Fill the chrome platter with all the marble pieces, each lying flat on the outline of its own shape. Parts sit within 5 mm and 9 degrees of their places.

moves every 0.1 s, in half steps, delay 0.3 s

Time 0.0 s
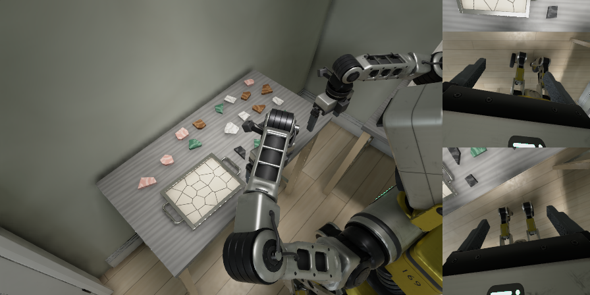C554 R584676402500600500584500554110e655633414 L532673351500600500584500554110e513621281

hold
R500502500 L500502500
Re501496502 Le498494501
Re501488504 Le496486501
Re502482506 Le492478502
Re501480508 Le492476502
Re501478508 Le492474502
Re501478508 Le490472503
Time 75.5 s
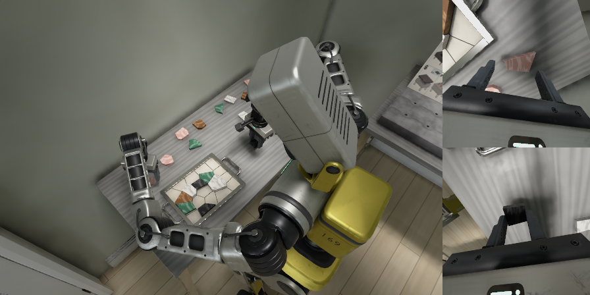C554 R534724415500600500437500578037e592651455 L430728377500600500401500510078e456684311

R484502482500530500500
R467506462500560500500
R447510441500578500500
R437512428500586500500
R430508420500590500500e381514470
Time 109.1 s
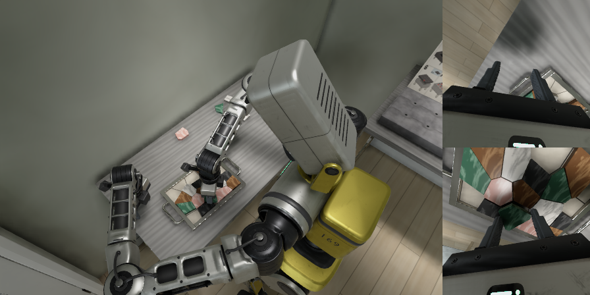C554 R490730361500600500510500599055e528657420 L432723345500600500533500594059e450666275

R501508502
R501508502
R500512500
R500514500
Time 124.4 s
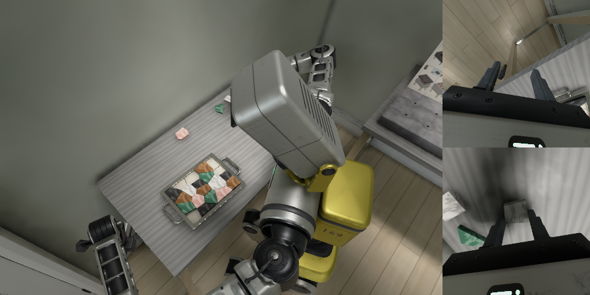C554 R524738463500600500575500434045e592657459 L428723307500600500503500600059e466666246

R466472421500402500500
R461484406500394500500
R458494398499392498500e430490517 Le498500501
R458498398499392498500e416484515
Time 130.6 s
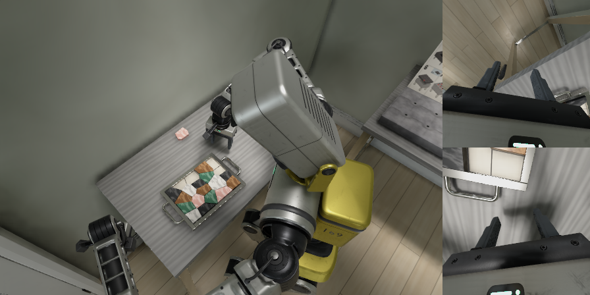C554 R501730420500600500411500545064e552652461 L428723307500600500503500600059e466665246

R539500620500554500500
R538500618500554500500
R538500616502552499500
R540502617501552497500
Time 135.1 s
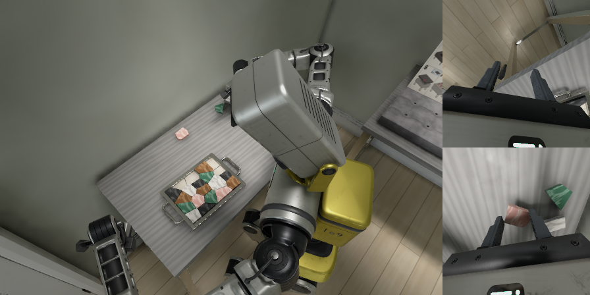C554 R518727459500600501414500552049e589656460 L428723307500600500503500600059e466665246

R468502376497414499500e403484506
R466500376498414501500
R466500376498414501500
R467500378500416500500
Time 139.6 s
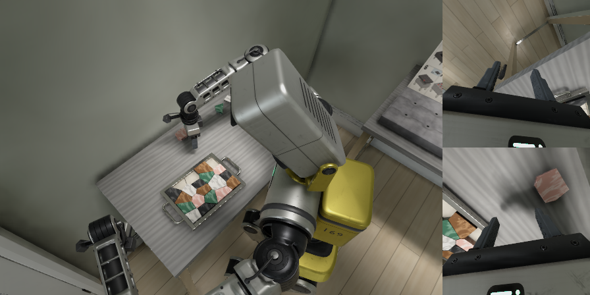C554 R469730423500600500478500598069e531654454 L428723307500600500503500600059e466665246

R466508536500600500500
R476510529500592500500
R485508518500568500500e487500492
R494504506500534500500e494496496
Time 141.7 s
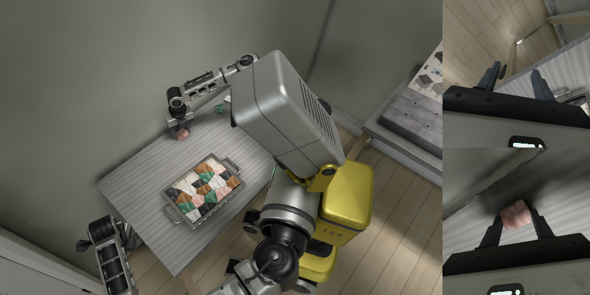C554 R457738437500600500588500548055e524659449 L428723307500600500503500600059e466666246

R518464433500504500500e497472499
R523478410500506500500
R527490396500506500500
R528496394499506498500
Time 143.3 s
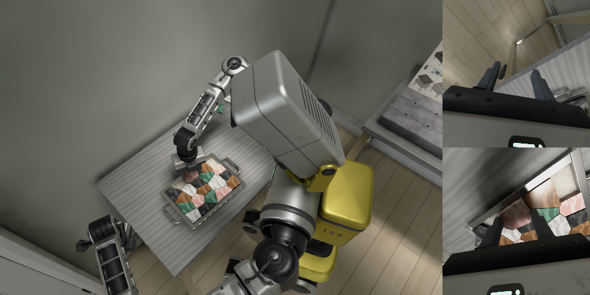C554 R471730382500600500593500537055e512653438 L428723307500600500503500600059e466666246

R500510500
R501516497
R505518496500502500500
R505516496
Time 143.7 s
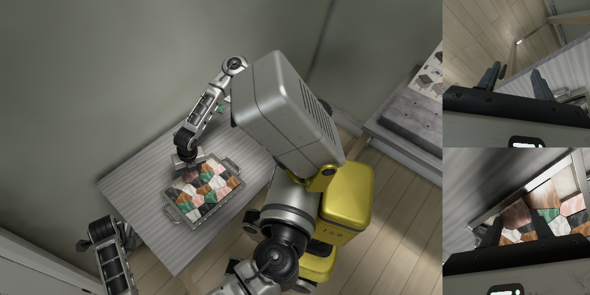C554 R471730382500600500593500537055e512653438 L428723307500600500503500600059e466666246

R502510499
hold
hold
hold
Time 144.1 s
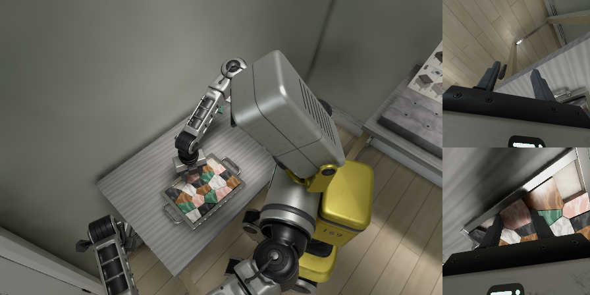C554 R472734382500600500593500536055e511655437 L428723307500600500503500600059e466666246

R500500500500500500510
R500500500500500500507
hold
hold
R500488500
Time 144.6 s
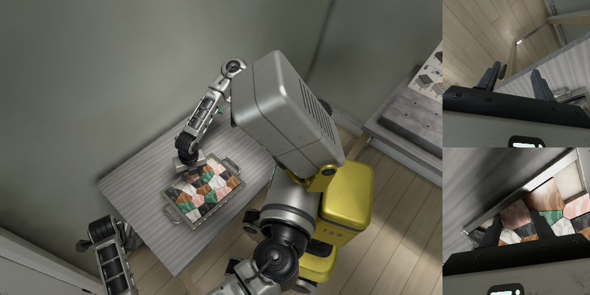C554 R472734382500600500593500536065e511656437 L428723307500600500503500600059e466666246

R500468500
R506464519500496500488
R517482553500488500500e535480537
R528498586500482500500
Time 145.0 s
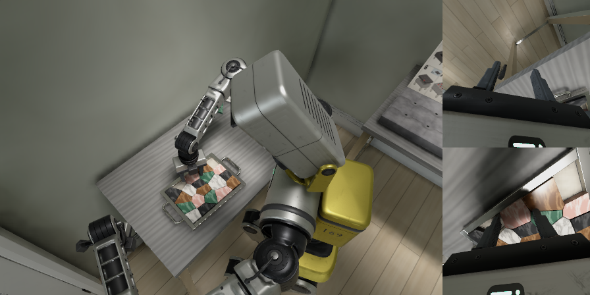C554 R472733382500600500593500536062e512655437 L428723307500600500503500600059e466666246

R534504605500480500500
R539506612499480498500
R539504613502480499500
R539502613502480499500
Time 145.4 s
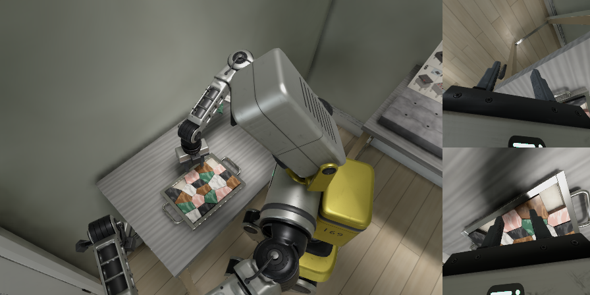C554 R475729392499600500590501543050e519651445 L427723307500600500503500600059e466665246

R539502613500480500500e588496537
R539502613500480500500e588496530
R539500612500480500500e583502523
R537498614502480499500
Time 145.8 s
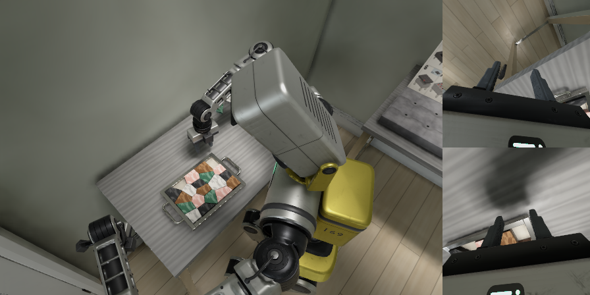C554 R484730415500600500583500556050e538652457 L428723307500600500503500600059e466665246

R539502613502480499500
R537502614502480499500
R537500614500480500500
R539500613500480500500
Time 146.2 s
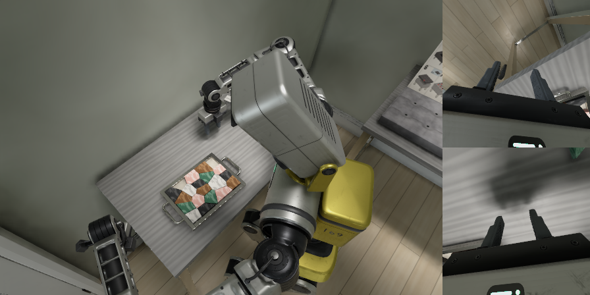C554 R492730439499600500574501567050e557652462 L428723307500600500503500600059e466665246

R539500613502480499500
R538502610502480499500
R534502603502480499500
R529506587502480499500e502496499 Le500502500
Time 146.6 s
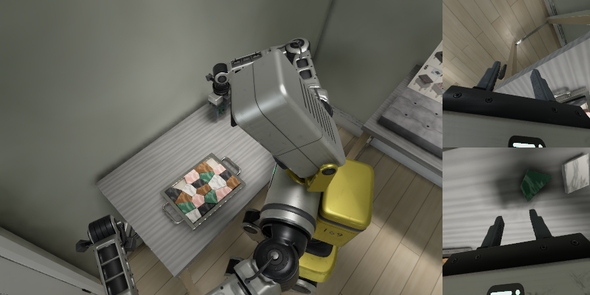C554 R500730464499600499563501577050e570654463 L428723307500600500503500600059e466665246

R522510567500482500500
R514508542500488500500
R506506517
R501502502502498499500
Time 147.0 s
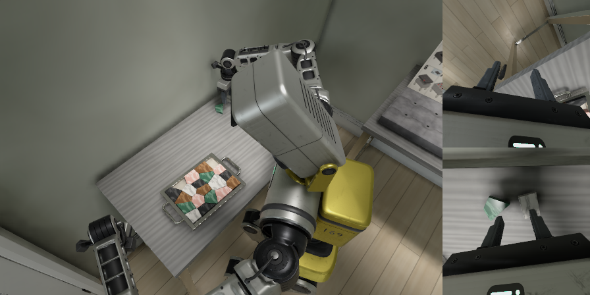C554 R508731485500600500552500586050e574655463 L428723307500600500503500600059e466665246

hold
R500500500
R500508500
R499524498
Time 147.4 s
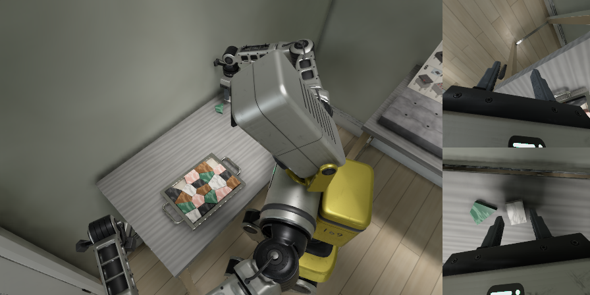C554 R510732490500600500547500588050e573655463 L428723307500600500503500600059e466666246

R499532498500498500500
R500526500
R500514500
R500506500
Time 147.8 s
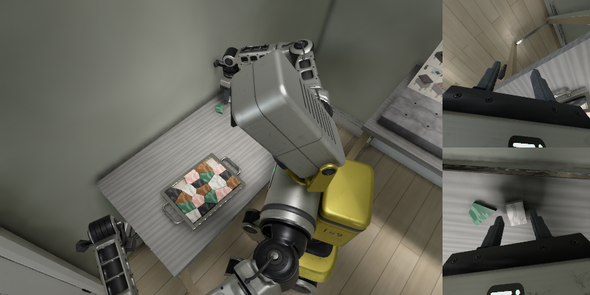C554 R510734490500600500547500588050e572655463 L428723307500600500503500600059e466666246

R500502500500500500460
R500502500500500500460
R500500500500500500460
R500500500500500500490
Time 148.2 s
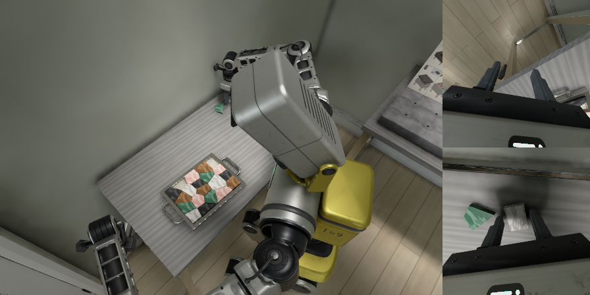C554 R510738490500600500546500589050e571656463 L428723307500600500503500600059e466666246

R500488500500500500490
R500466500500500500490
R496450482500480500500
R490450451500446500500
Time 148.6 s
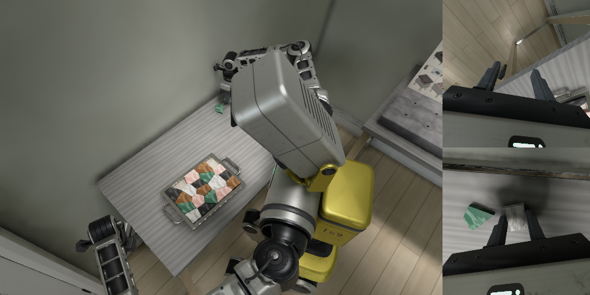C554 R510738490500600500546500589036e571656463 L428723307500600500503500600059e466666246

R483464417500418500500
R480480393500406500500
R477490379500402500500
R475496373497400499500e479492501
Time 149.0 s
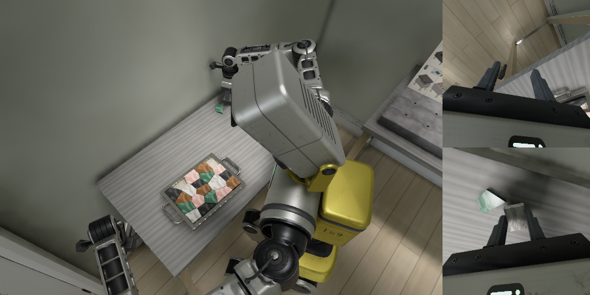C554 R509729483500600500522500598036e575655463 L428723307500600500503500600059e466666246

R475500373497400499500e465490501
R476500375500400500500e454486500
R476500375500400500500
R476500375498400501500
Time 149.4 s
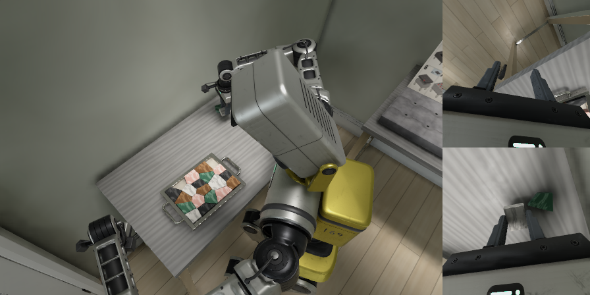C554 R503727458500600500451500587036e574654463 L428723307500600500503500600059e466665246

R475502373497400499500
R476500375500400500500
R477500379500402500500e401490475
R480504387498406501500e406490470
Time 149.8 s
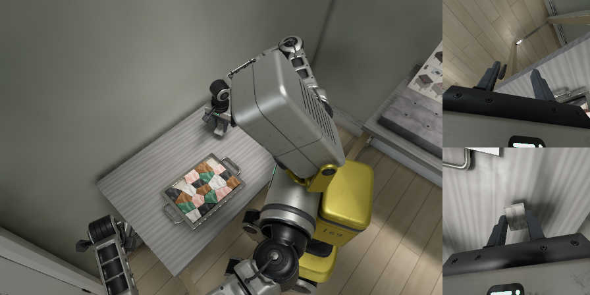C554 R498727431500600500405500532036e562652463 L428723307500600500503500600059e466666246

R484510404498412501500e415498465
R487516427500418500500e434502471
R490514455500438500500
R496506482500470500500
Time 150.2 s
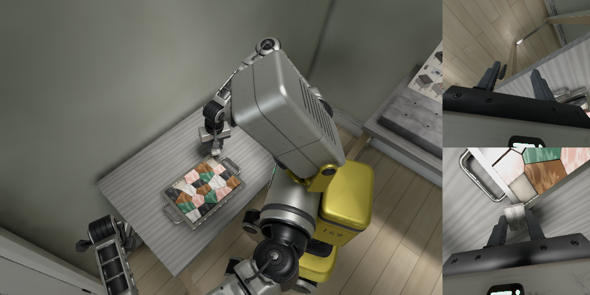C554 R493728407500600500408500462036e541650458 L428723307500600500503500600059e466666246

hold
hold
R498500501
R498502501
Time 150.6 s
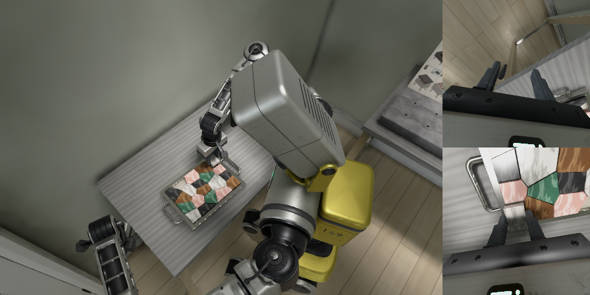C554 R492730398500600500427500431036e531651453 L428723307500600500503500600059e466666246

R499506503500498500500
R500512500
R501518496
R500518494
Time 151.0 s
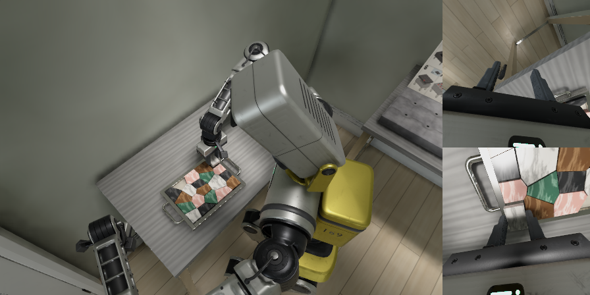C554 R491730399500600500427500432036e531651453 L428723307500600500503500600059e466666246

R499514498
hold
R501502502
hold
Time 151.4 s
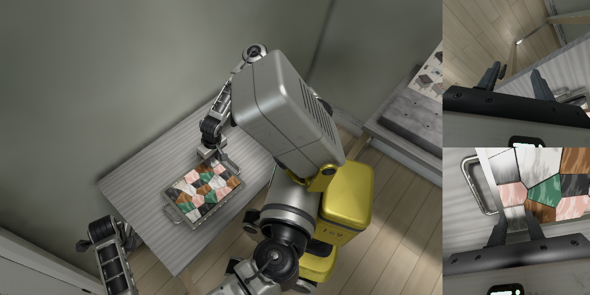C554 R491733398500600500428500431036e530652453 L428723307500600500503500600059e466666246

hold
R499500503500500500510
R499500503500500500507
R500500500
hold
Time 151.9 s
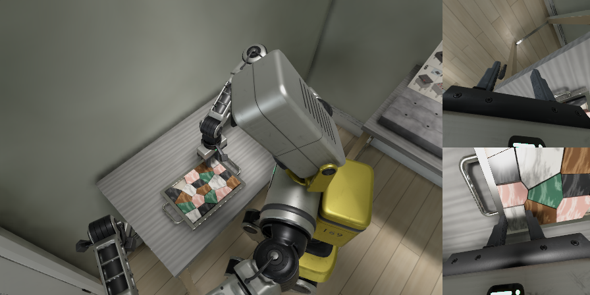C554 R491734398500600500428500431036e530653453 L428723307500600500503500600059e466666246

R502488499
R500468500
R500464519500516500526
R505482553500542500500
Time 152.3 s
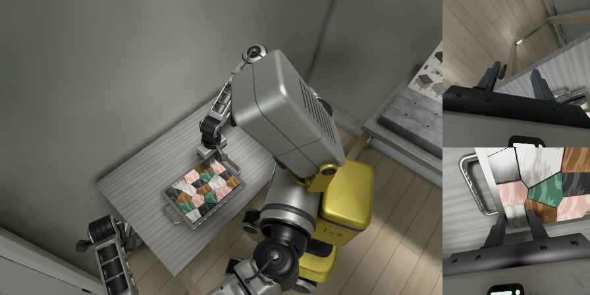C554 R491734398500600500428500431043e530653453 L428723307500600500503500600059e466666246

R508500590500564500500
R511506610500574500500e582502532
R511506616500578500500e583498528
R509502619500578500500
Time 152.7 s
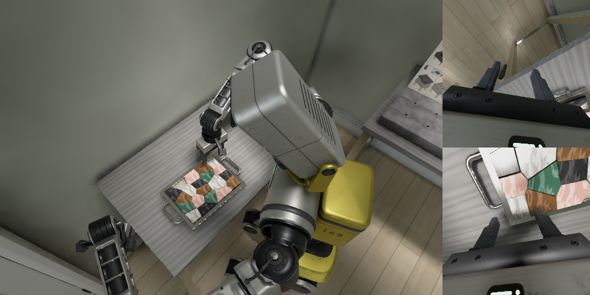C554 R492729403500600500419500442069e536651456 L428723307500600500503500600059e466666246

R510502621500578500500
R511502618500578500500
R509500619500578500500
R509500619502576499500
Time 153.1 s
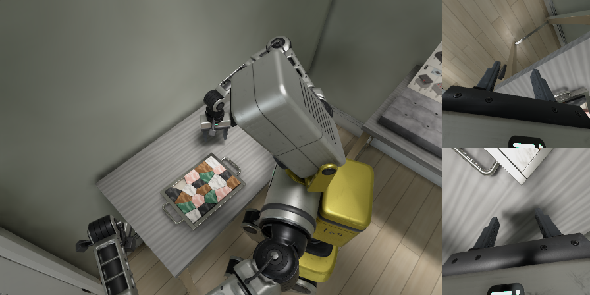C554 R494729427500600500400500494069e553651462 L428723307500600500503500600059e466665246

R510502615502576499500
R509504606500574500500
R509506592500570500500
R506510570502564499500e496498499 Le500502500
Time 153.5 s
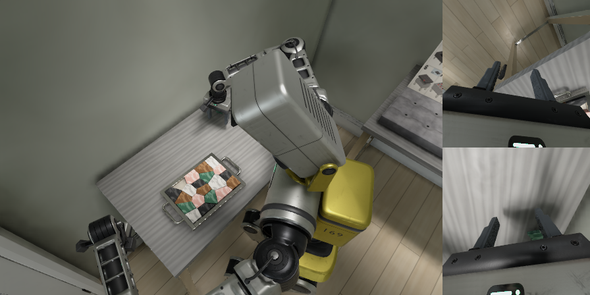C554 R497730453500600500413500549069e565653463 L428723307500600500503500600059e466665246

R504510543502546499500
R500504519500522500500
hold
hold
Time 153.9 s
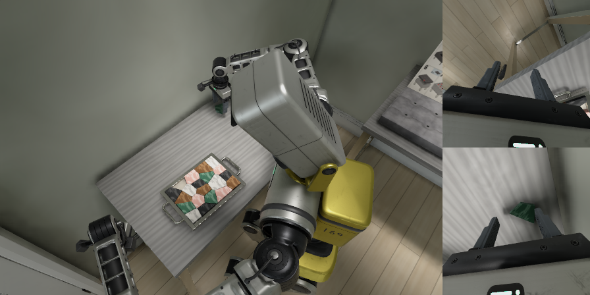C554 R499731472500600499449500586069e567654463 L428723307500600500503500600059e466666246

hold
hold
R499518498
R499532498
R500532500
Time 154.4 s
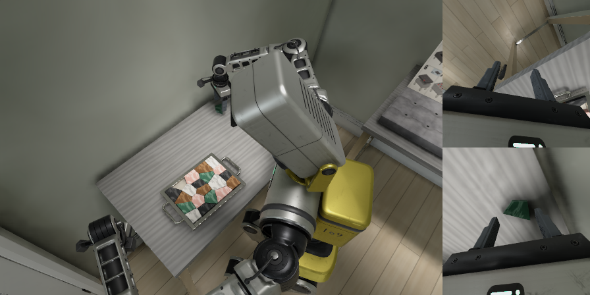C554 R499732475500600499458501591069e566654463 L428723307500600500503500600059e466666246

R500522500
R500510500503500501500
R500504500502500499460
R500500500500500500460
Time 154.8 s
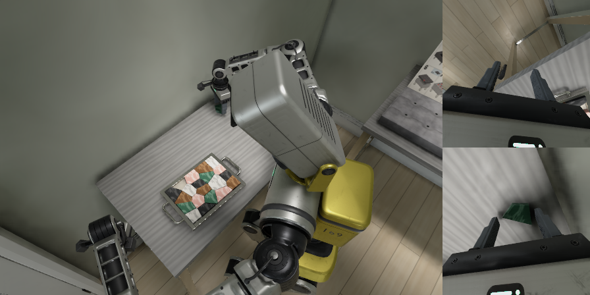C554 R499737474500600499458501591069e565655463 L428723307500600500503500600059e466666246

R500500500500500500460
R500500500500500500490
R500496500500500500490
R500478500500500500490
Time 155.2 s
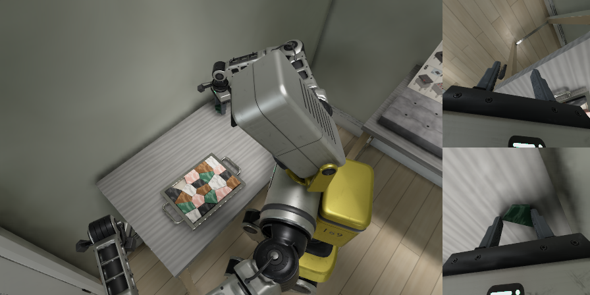C554 R499738474500600500458500591054e564656463 L428723307500600500503500600059e466666246

R498456494500494500500
R488450470500472500500
R476456440500448500500
R464470409500432500500e470484497
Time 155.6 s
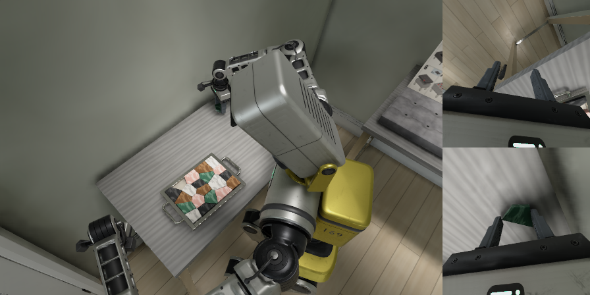C554 R499735474500600500458500591054e565655463 L428723307500600500503500600059e466666246

R460486389500426500500e454486496
R456496384500424500500e441488492
R455500382498424501500
R455498382498424501500
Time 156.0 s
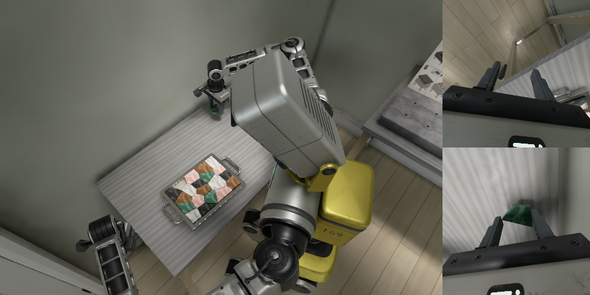C554 R493727460500600500426500567054e564653463 L428723307500600500503500600059e466666246

R457498381500426500500
R458500383500426500500e415494471
R455500382500426500500e412492463
R455500382498426501500e412496455
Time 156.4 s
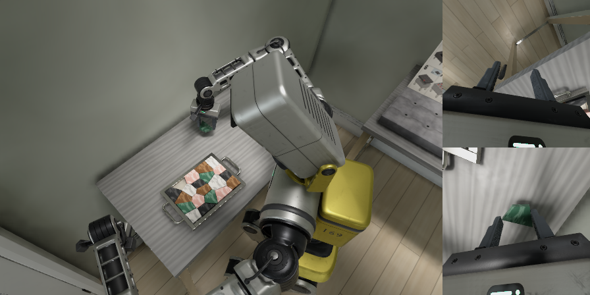C554 R483727435500600500401500517054e550651461 L428723307500600500503500600059e466666246

R455502382498424501500e411504445
R456500384500424500500e412504436
R456498384500426500500e416502429
R458502390498428501500e426506427
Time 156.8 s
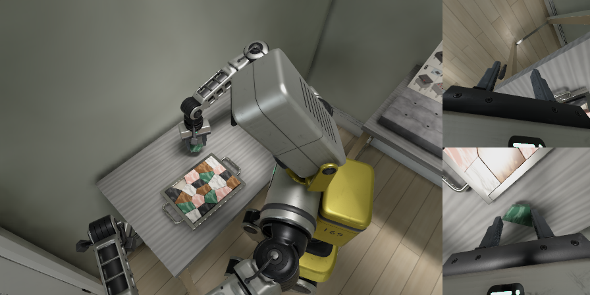C554 R474727410500600500407500463054e531650453 L428723307500600500503500600059e466665246

R463506400498430501500
R471512423498434501500
R478516446501444502500
R489512472501466502500
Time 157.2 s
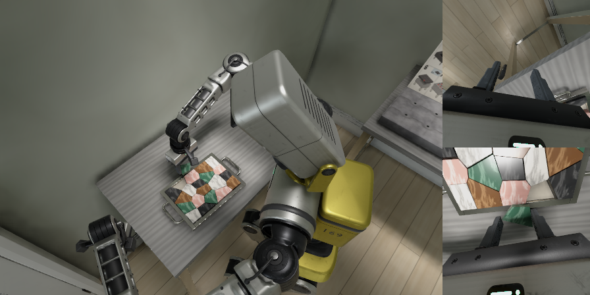C554 R464728386501600500440500420054e513651439 L428723307500600500503500600059e466666246

hold
hold
hold
R501504502
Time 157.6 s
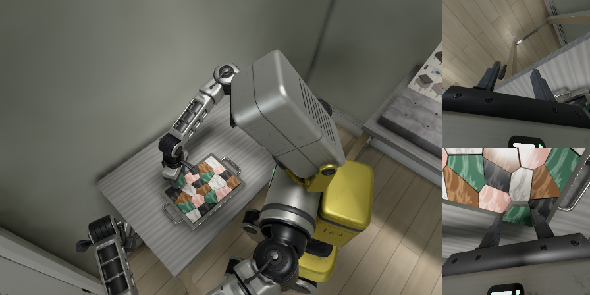C554 R460730376500600500470500405054e505654429 L428723307500600500503500600059e466666246

R501508502
R504516499
R505520496
R503516497
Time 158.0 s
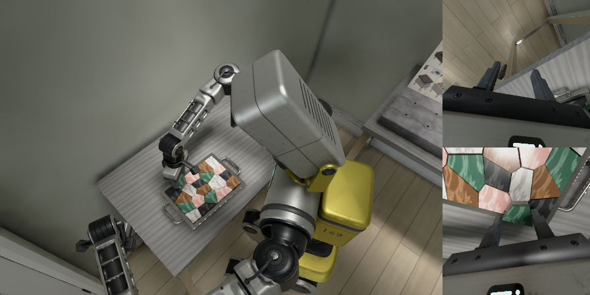C554 R461730376500600500469500405054e505654429 L428723307500600500503500600059e466666246

R498508501
R498504501
hold
R500500500500500500500
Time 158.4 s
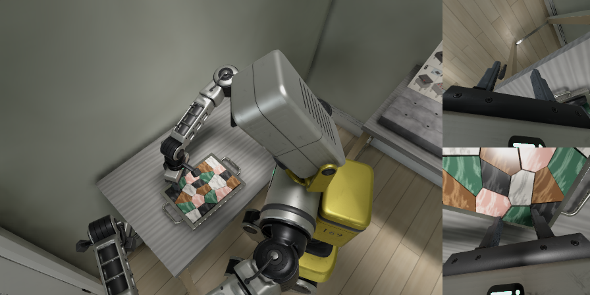C554 R461734376500600500469500405054e505656429 L428723307500600500503500600059e466666246

hold
R501500502500500500510
R501500502500500500507
hold
hold
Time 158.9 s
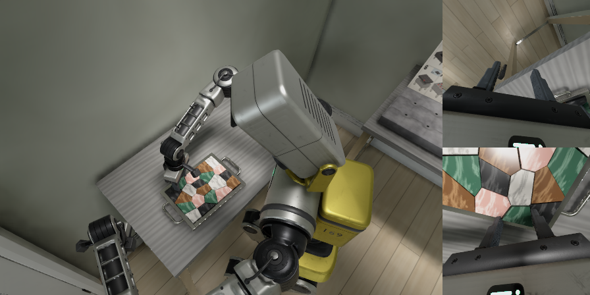C554 R461734376500600500469500405054e505657429 L428723307500600500503500600059e466666246

R499496498
R499478498
R499460504500500500513e504472505
R499458530
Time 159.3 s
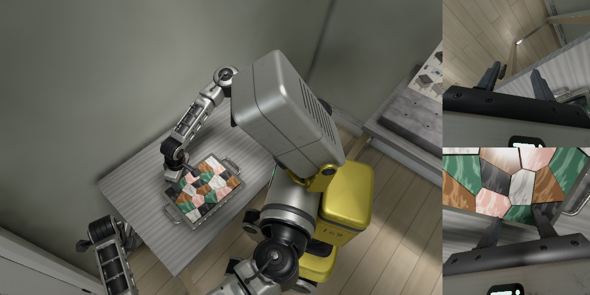C554 R461734376500600500469500405061e505657429 L428723307500600500503500600059e466666246

R497464556
R496464577
R495460588
R496458592
